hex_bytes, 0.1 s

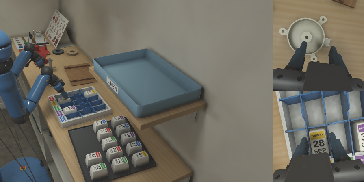R -428 1047 1544, 38 90 22, 50 0 -86, 52. L -634 1030 1824, 34 92 20, 51 0 -86, 55. Base. Camera 1141, 3 54 84, 100 -6 0

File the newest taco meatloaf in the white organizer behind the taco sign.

87690D7FE8008008006118008008008008008006A6800800800
